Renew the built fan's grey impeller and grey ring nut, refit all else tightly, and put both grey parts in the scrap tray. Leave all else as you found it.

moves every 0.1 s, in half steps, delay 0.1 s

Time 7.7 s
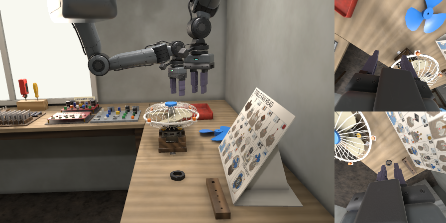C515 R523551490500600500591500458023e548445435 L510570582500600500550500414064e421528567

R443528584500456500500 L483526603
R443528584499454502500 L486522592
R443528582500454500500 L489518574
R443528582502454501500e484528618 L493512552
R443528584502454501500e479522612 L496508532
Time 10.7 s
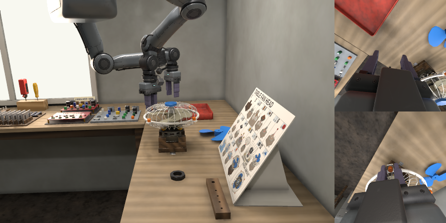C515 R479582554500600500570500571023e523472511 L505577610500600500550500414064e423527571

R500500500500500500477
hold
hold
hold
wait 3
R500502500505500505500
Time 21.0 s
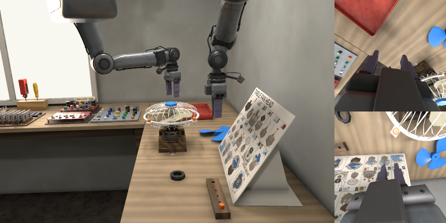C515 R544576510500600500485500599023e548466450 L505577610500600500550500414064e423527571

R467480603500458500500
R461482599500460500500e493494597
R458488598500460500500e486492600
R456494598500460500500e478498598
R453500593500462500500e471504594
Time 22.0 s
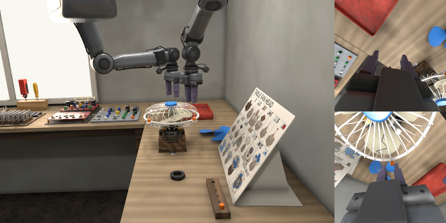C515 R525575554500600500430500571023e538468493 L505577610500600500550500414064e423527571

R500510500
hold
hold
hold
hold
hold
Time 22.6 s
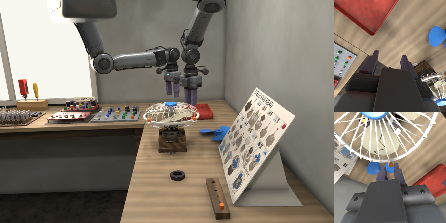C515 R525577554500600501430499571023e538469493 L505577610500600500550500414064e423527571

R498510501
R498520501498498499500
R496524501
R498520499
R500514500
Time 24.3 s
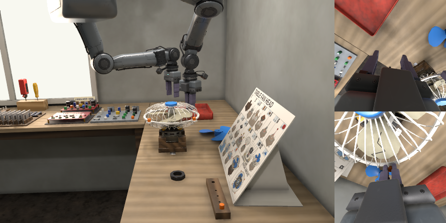C515 R524582555502600501429500570012e536472493 L505577610500600500550500414064e423527571

hold
R499504498
hold
hold
R499498498495500505500
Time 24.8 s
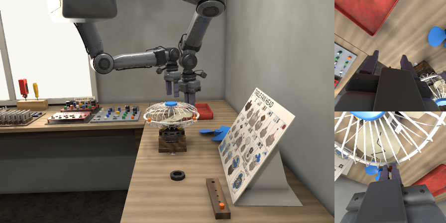C515 R524582555504600504429500570012e537472492 L505577610500600500550500414064e423527571

R499490498490500508500
R500482500492500506500
R500474500 L500500500
R501466498
R503460490
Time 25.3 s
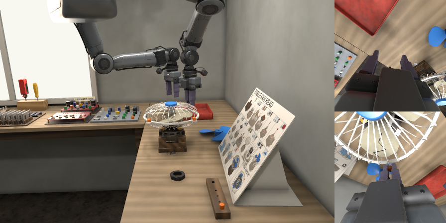C515 R524576554501600499429501570012e538469493 L505577610500600500550500414064e423527571

R508458469500498500500
R513460443500494500500
R517476418499492502500
R520490402499490502500
R519504395500490500500e528480410
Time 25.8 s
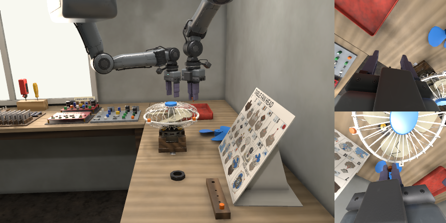C515 R528568537500600500425500566012e546462476 L505577610500600500550500414064e423527571

R517512397500492500500e520488408
R514518398500492500500e513494410
R513526396500490500500
R510528397500490500500
R510530399499490502500
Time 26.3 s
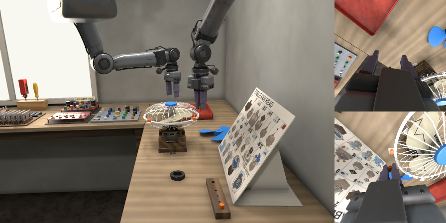C515 R532573509500600500420500559012e549460451 L505577610500600500550500414064e423527571

R509530401500490500500
R510532399500492500500
R508532399500492500500e475512407
R508530399500490500500e469510405
R506530398500490500500e462510407
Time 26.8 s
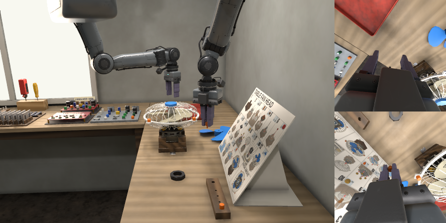C515 R535582481500600500414500552012e544462426 L505577610500600500550500414064e423527571

R504532400500492500500e459508413
R502534399500492500500e457504420
R500532399500490500500e454500424
R498532398500490500500e456496433
R495532400500492500500
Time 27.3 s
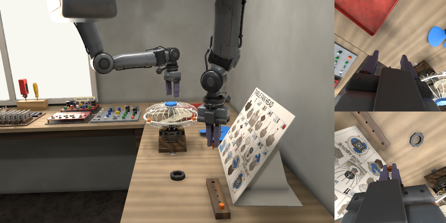C515 R535591453500600500410500544012e532463405 L505577610500600500550500414064e423527571

R495532401501492498500
R495532401501490498500e460496454
R495532401500490500500e466500464
R495532408500492500500
R497532425500494500500
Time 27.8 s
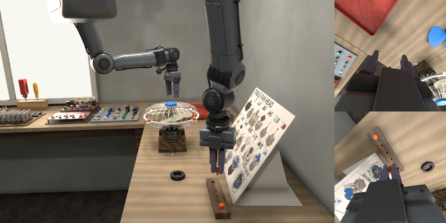C515 R533600426500600500407500537012e523462394 L505577610500600500550500414064e423527571

R497530441500496500500
R499526465500496500500e492514498
R500522484
R500514494
R500508500
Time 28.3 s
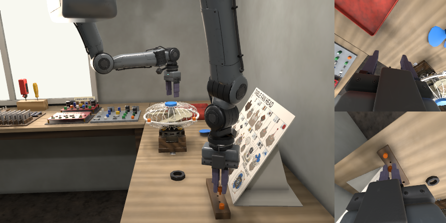C515 R533606417500600500406500534012e522465394 L505577610500600500550500414064e423527571

hold
hold
R500500500
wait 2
R500502500
R499506502
R499510502
R499512502
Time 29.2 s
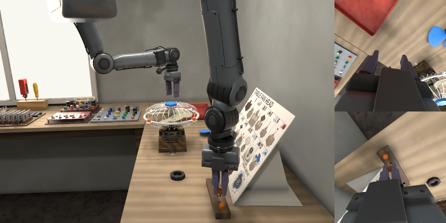C515 R533608417500600500406500534012e522467395 L505577610500600500550500414064e423527571

R498512499
R498510499
R500510500
R499510502
R500510500
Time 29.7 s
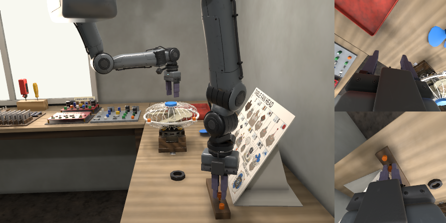C515 R533611417500600500406500534012e523469397 L505577610500600500550500414064e423527571

R501510498
R500510500
R499510502
R500510500
hold
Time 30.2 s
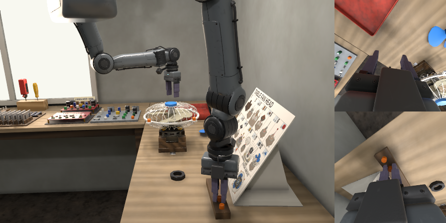C515 R533613417500600500406500534012e524471398 L505577610500600500550500414064e423527571

R500502500
hold
hold
R500500500500500500510
R500500500500500500508
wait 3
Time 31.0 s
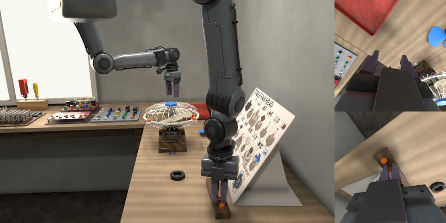C515 R533614417500600500406500534019e524471398 L505577610500600500550500414064e423527571

hold
R502498501
R502490501
R499480502
R493470513500502500500
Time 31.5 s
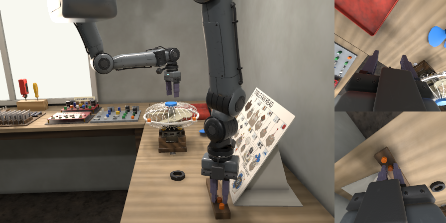C515 R533612418500600500406500534020e523470397 L505577610500600500550500414064e423527571

R483466526500504500503
R474466545500506500500
R463468561500508500500
R458468574500510500500
R452470580500510500500
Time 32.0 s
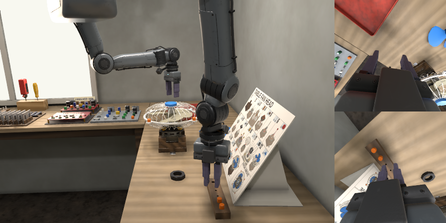C515 R526603429501600500408501539023e522466395 L505577610500600500550500414064e423527571

R451470584500512500500
R450468586501512502500e519512524
R450468586501512502500e523516531
R450468586500512500500e525522538
R449468586500512500500
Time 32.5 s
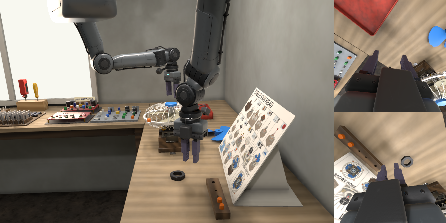C515 R513594452500600500413500549023e527470402 L505577610500600500550500414064e423527571

R450468586500510500500
R451468584500510500500
R451468584500512500500
R451468584500512500500
R450468586499512502500e528546607
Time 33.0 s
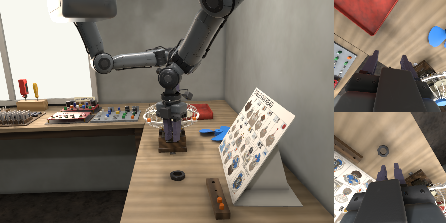C515 R499585475500600501419500558023e534480419 L505577610500600500550500414064e423527571

R450470586499512502500e525542618
R451470584500512500500
R451470582500512500500e510524635
R452472579498512499500e515502649
R461480568498512499500e511482639
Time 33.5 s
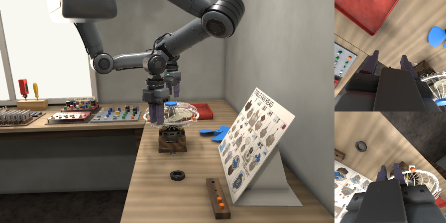C515 R485577499500600501425499566023e539488455 L505577610500600500550500414064e423527571

R469490554e503474613
R479502532500506500500e500480572
R490510516e499490537
R497510505e500492516
R499506502e501490511
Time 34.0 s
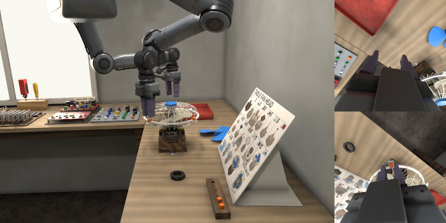C515 R479576509500600500429500571023e539483473 L505577610500600500550500414064e423527571

R500504500
R500502500
hold
hold
hold
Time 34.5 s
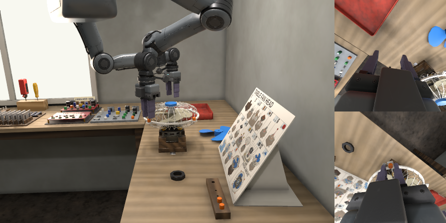C515 R479577509500600501429500571023e539483474 L505577610500600500550500414064e423527571

R500510500
R498518499498500501500
R498522499
R500520500
R500514500
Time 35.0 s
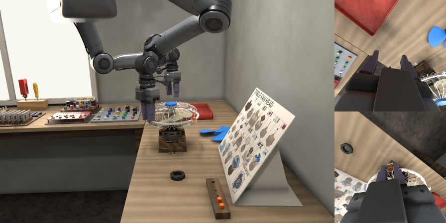C515 R479581509500600499429500571023e538485473 L505577610500600500550500414064e423527571

R500508500
hold
hold
R500502500500500500477
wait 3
R502502501
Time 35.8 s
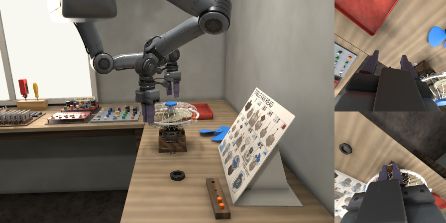C515 R479582509500600500429500571012e538485473 L505577610500600500550500414064e423527571

hold
hold
R500502500497500505500
R500502500492500508500
R500502500492500506500
hold
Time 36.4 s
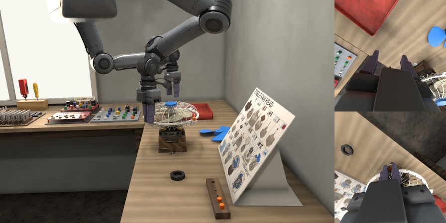C515 R479582509496600495429500570012e538485473 L505577610500600500550500414064e423527571

hold
R500498500505500495500
R501490502508500492500
R500482500506500493500
R501474498
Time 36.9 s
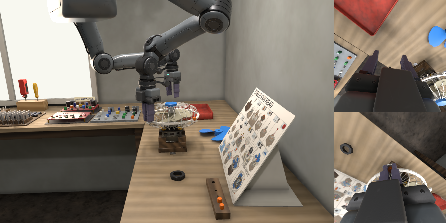C515 R479580509500600499429500570012e539484473 L505577610500600500550500414064e423527571

R506472491
R515476481500498500500
R526490457500494500500
R539508438500490500500
R549522422500488500500e521478390
